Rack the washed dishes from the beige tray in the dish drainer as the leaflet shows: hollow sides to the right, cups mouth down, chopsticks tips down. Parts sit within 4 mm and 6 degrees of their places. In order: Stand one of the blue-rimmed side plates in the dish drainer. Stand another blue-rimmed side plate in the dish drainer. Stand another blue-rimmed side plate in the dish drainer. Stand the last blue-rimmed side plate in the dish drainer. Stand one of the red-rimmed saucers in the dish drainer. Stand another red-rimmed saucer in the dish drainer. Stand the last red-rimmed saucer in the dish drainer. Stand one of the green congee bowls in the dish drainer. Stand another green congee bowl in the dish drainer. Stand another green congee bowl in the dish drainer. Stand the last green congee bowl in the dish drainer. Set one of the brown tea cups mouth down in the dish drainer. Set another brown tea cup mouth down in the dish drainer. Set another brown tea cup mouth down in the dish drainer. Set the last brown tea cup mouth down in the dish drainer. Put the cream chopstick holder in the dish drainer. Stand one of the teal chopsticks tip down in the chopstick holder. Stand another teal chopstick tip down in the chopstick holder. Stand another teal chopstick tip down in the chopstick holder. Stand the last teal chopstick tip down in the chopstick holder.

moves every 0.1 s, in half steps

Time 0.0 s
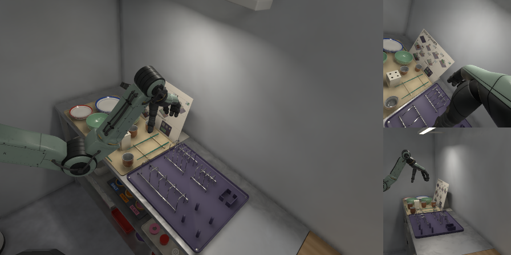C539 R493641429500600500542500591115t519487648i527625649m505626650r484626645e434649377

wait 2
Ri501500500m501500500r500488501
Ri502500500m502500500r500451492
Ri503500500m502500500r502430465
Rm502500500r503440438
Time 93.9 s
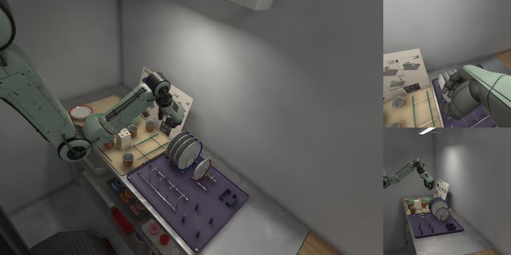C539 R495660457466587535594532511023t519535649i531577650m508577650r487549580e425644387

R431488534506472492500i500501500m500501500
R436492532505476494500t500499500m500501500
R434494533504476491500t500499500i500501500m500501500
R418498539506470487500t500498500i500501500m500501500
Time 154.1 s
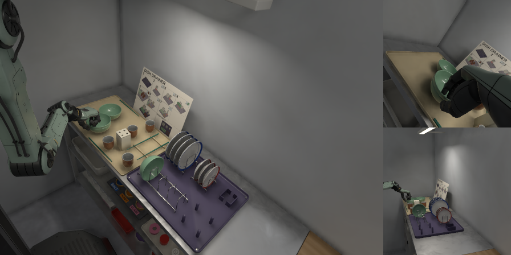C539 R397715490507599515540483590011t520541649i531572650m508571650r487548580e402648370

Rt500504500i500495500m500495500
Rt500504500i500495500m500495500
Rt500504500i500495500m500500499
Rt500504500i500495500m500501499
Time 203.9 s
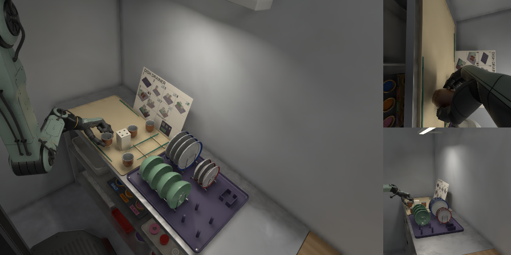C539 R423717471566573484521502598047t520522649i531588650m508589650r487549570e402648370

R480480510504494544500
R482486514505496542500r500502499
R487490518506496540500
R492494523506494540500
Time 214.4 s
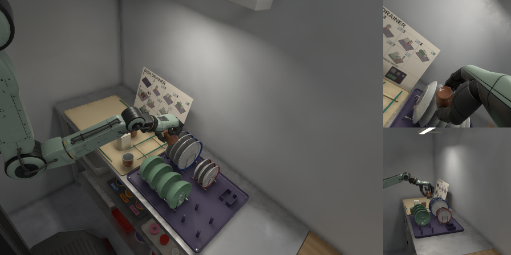C539 R507674444526594521574466558046t520522649i531587650m508588650r487552567e398648369

R576498421515516516500
R576502416515518516500
R582506410516518518500
R583514406518520519500
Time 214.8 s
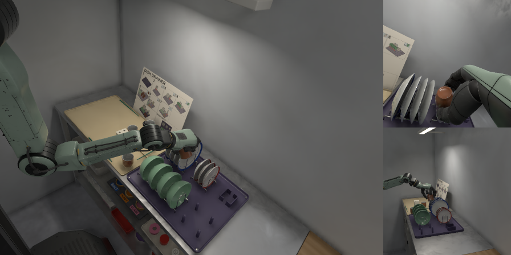C539 R524675425516594531585471544046t520522649i531587650m508588650r487552567e407648373

R580522403519522520500
R576532403520522523500
R570544402520522523500
R558556408521524525500
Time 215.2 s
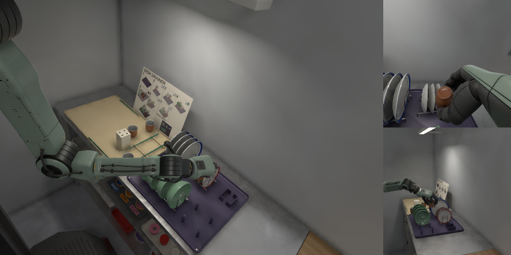C539 R540684404506589545595481524046t520522649i531587650m508588650r487552567e422646371

R543566421521524525500
R529574434520522523500
R513582449519522520500
R501582465514518518500
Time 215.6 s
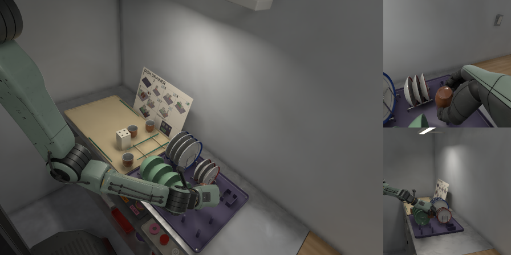C539 R546700391499580560600496507046t519522649i531587650m508588650r487552567e432643366

R498572481508512511500
R497564492502506505500
R498560499499502502500
R500554500
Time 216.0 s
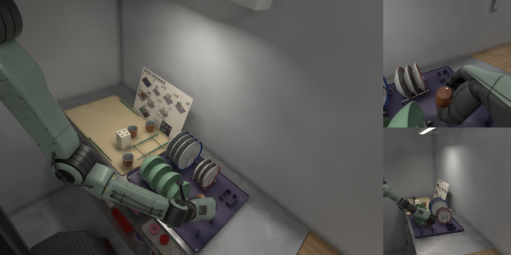C539 R545715389498578562600500503046t519522649i531587650m508588650r487552567e437642364

R500542500
R500530500
R497522501
R497514501
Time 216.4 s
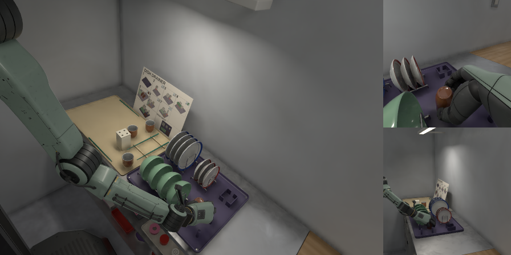C539 R545721389498579562600500503046t519522649i531587650m508588650r487552567e440640364

hold
hold
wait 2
R497500501
hold
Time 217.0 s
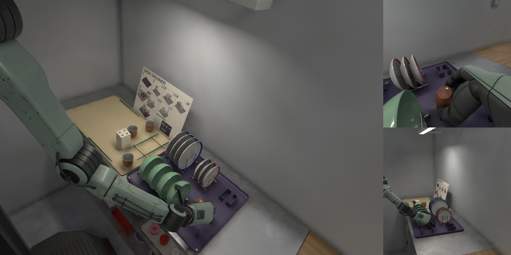C539 R545722389498579562600500503046t519522649i531587650m508588650r487552567e440640364

R498498499
hold
hold
R500500500t500508499i499496499m500496499
Rt500503500i500499500m500498500
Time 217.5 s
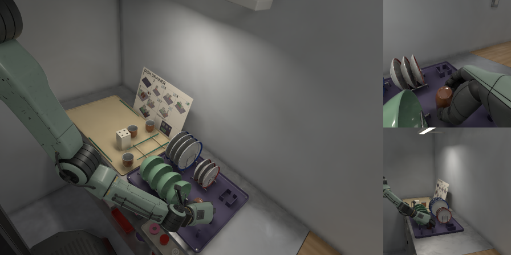C539 R545721389498579562600500503046t519522649i531587650m508588650r487552567e440641364

Rt500499500i500501500m500501500
hold
Ri500501500m500501500
Rt500499500i500501500m500501500
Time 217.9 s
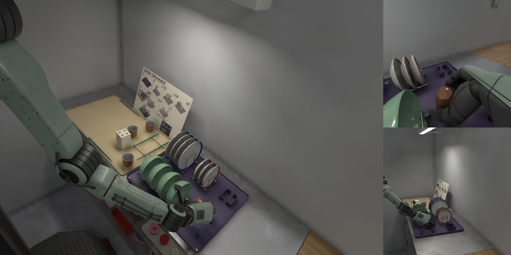C539 R545721389498579562600500503050t519520649i531589650m508590650r487552567e440641364

Rt500497500i500503500m500503500
Rt500493500i500508500m500507500r500498503
Rt500495500r500497507
Rt500498500r500497508
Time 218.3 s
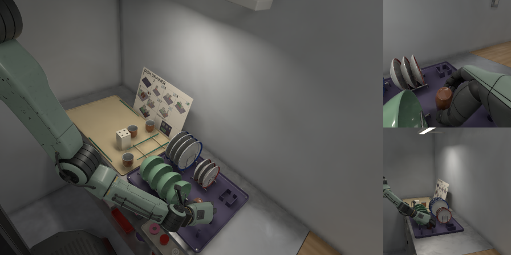C539 R545721389498579562600500503061t519515649i531595650m508596650r487550570e440641364

Rr500498508
Rr500499506
hold
hold
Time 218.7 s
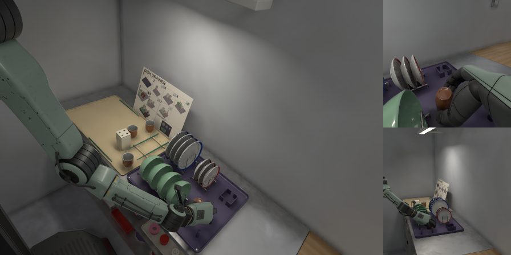C539 R545721389498579562600500503062t519515649i531597650m508597650r487548579e440641364

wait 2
Rt500499500i500501500m500501500
R499494497
R501486494i500502500
R501476489m500501500
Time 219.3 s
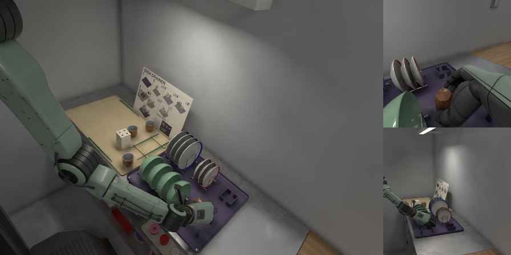C539 R545719388498579562600500503064t519514649i531598650m508598650r487548579e439641364

R500468485
R498458481
R499450478
R500456480
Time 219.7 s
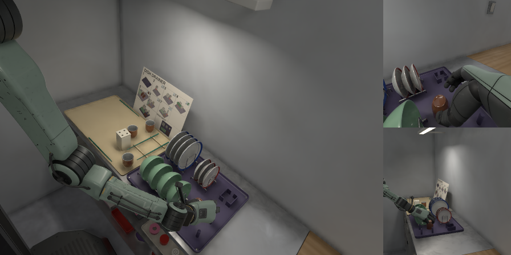C539 R545709384499579561600500502065t519514649i531599650m508598650r487548579e436642363

R500468487
R502484492
hold
hold
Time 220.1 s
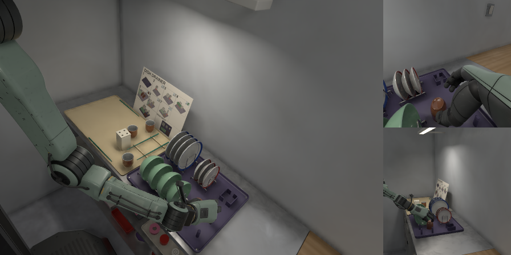C539 R545706382498579562600500503065t519514649i531599650m508598650r487548579e435642363

hold
R497476505497494492500t500499500m500501500
R494452508494486484500i500501500
R489440515491480481500
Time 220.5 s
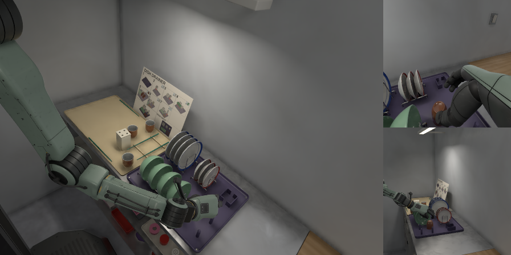C539 R544700383501581559599492510066t519514649i531599650m508599650r487548579e433643363

R485438522492476479500t500499500m500501500
R481440531491474476500
R477442540492472474500t500498500i500501500m500501500
R465446556491468472500
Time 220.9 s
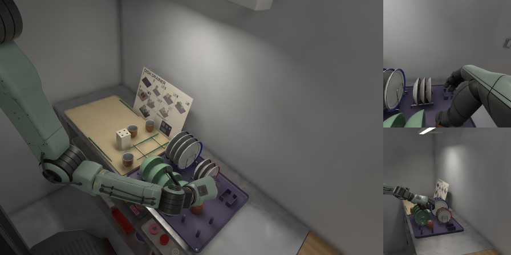C539 R540686391505585553592475530068t519512649i531600650m508600650r487548579e428645365

R455448574488466468500m500501500
R443458588488464468500i500501500m500502500
R437468597488464468500t500499500i500502500
R435478602488466468500
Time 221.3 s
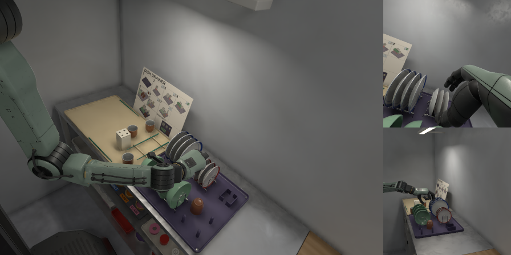C539 R527678410514588546572459556071t519511649i531601650m508601650r487548579e417647370

R434488604490466469500t500498500
R433496606492468470500m500501500
R433502606491470472500i499501500
R433508606491470472500
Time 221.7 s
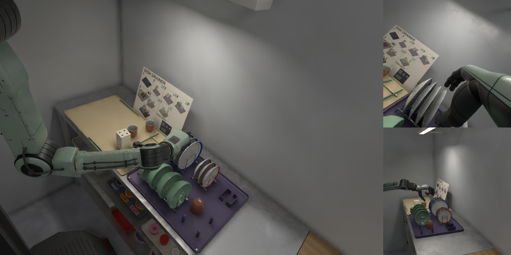C539 R513677433524587543546451574073t519510649i531602650m508602650r487548579e406648372

R433514606491470472500t500499500i500501500m500501500
R432518603490470473500i500501500
R434522604490470473500
R434526604493470472500
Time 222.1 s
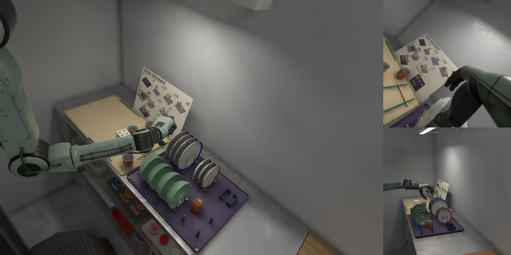C539 R499681456533585542517451586074t519509649i531603650m508603650r487548579e401648371

R433530601493470472500
R434534599490470473500
R436536600489468471500
R437542598490466469500
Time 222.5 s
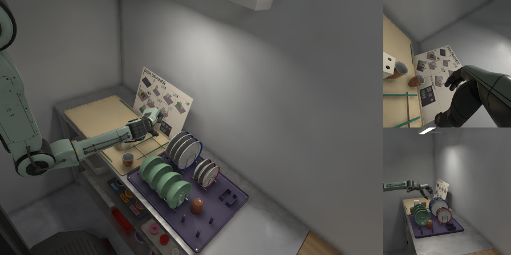C539 R485688478541580543486459590075t519509649i530603650m508603650r487548579e403648372

R437546597490466469500
R440548591488466468500
R444552582487464467500
R453552568488464468500
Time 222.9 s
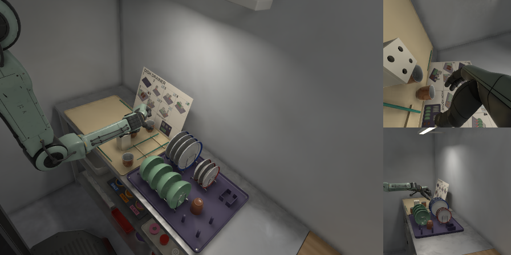C539 R473699498549573547454475585075t519509649i530603650m508603650r487548579e408648379

R463548556489466471500
R472544542488468473500
R480542528490470473500
R488536516490476478500
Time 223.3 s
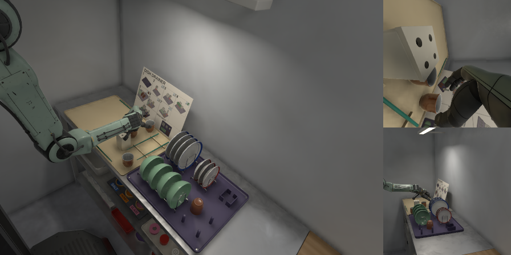C539 R467708506553566554432494573075t519509649i530603650m508603650r487548579e413646386

R494526508492482483500
R496514503497490492500
R497504501499496497500
hold
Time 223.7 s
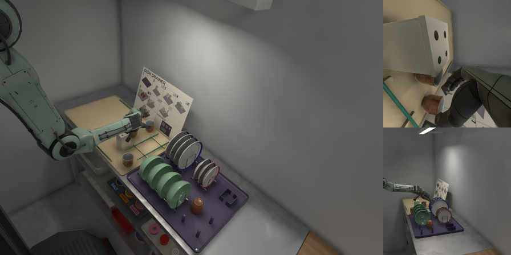C539 R467711507553564556428500569075t519509649i530603650m508603650r487548579e414646389

hold
R509512509
R517528517t500502500i500499500m500498500
R519534520t501502500
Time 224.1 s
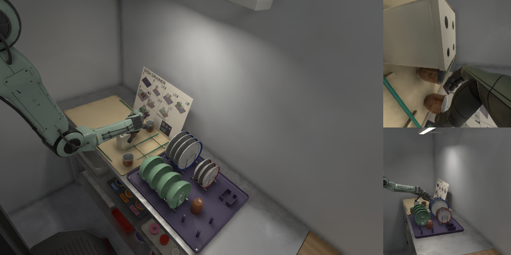C539 R469715509553564556428500569073t519510649i530603650m508602650r487548579e416645392

R519534520t501506500i500497500m500497499r500501498
R518530517t500502500m500498500r500500501
R514524513t500502500i500499500m500498500r500500501
R512518512t500505500i500497500m500496500r500500499
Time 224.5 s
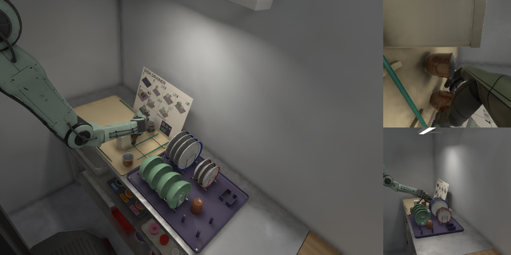C539 R473721513553564556428500569067t520513649i530601650m508599650r487548580e422642399

R511514510t500501500m500498500r500501500
Rt500502500i500498500
Rt500499500i500499500r500500501
hold
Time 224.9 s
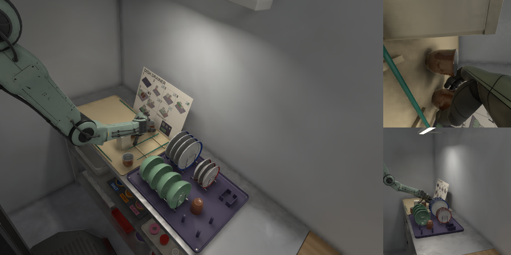C539 R474723514553564555428500569063t520515649i530598650m508598650r487549579e424641402

R500500500t500501500i500498500m500498500
Rt500505500i500495500m500495500
Rm500495500
Rt500504500i500495500m500495500
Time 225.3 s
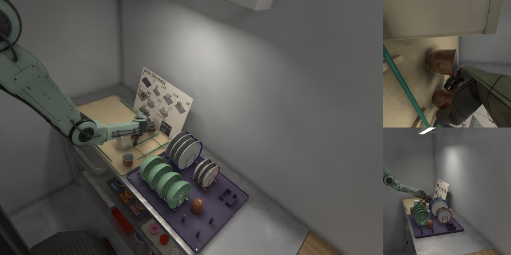C539 R474723514553564555428500569055t520519649i530594650m508593650r487549579e424641402

Rt500504500i500495500m500495500
Rt500504500i500495500m500495500
Rt500504500i500495500m500495500
Rt500499500i500495500m500500499
Rt500503499i500499499m500499499
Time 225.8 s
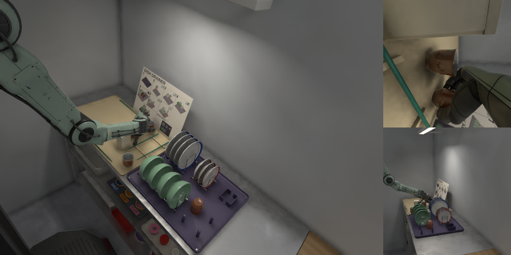C539 R474723514553564555428500569048t520521649i531588650m508588650r487549579e424641402

Rt500508499i500498499m500497499r500500498
Rt500513498i500497499m500495499r500500496
hold
Ri499495500m500494499r500500497
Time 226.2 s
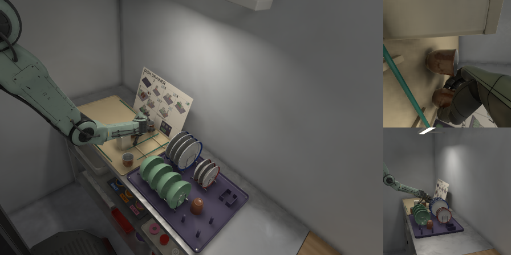C539 R474723514553564555428500569047t520523648i531588650m508589649r487549576e424641402

Rt501510499r500500497
Rr500500497
Rr500500497
Ri500495499r500501497
